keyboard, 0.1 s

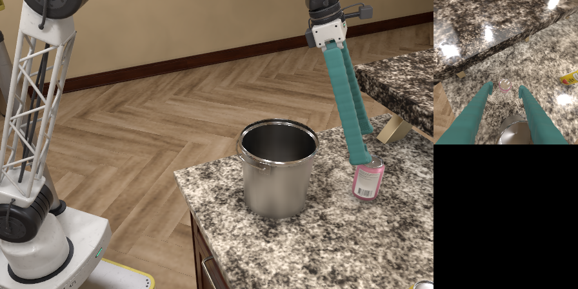R 333 557 793, 36 93 -12, -33 0 -95, 105. Camera 726, -2 58 82, 100 3 0

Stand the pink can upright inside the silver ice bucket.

> d7 f14 x17
